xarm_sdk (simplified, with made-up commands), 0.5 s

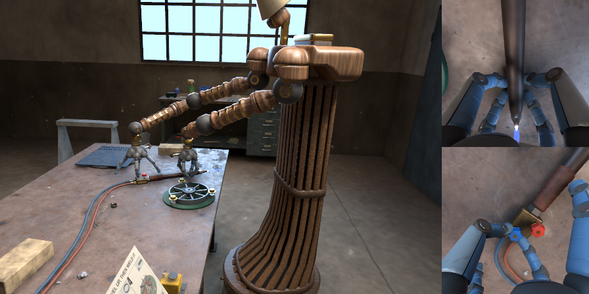R 806 -313 815, 1 1 -100, -4 100 1, 20, tips 0 -20 178, 129 0 170, 0 19 177, -129 0 170. L 489 -372 771, -2 -1 -100, 84 -54 -1, 35, tips 0 30 177, 24 -6 176, 5 -25 176, -27 5 175. Base. Camera 571 1512 1571, -15 -94 -31, -99 15 3
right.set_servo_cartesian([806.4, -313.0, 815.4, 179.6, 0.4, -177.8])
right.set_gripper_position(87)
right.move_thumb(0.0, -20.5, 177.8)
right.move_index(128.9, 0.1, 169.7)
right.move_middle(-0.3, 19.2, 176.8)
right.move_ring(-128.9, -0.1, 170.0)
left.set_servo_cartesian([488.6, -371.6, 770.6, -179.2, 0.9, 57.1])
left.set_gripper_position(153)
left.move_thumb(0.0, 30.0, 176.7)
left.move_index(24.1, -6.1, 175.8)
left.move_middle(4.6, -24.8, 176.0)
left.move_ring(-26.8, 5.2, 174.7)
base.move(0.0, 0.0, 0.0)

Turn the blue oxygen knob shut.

right.set_servo_cartesian([806.2, -312.5, 815.7, 180.0, 0.2, -223.3])
right.set_gripper_position(21)
right.move_thumb(0.0, -12.6, 173.8)
right.move_index(116.3, 0.1, 176.2)
right.move_middle(-0.3, 9.1, 171.6)
right.move_ring(-117.5, -0.1, 176.7)
left.set_servo_cartesian([488.6, -371.5, 772.2, -179.1, 1.2, 57.7])
left.set_gripper_position(86)
left.move_thumb(3.0, 6.2, 162.8)
left.move_index(-4.6, 17.7, 155.5)
left.move_middle(-18.3, 4.5, 155.8)
left.move_ring(-4.0, -18.1, 160.5)
base.move(0.1, 0.1, 0.0)
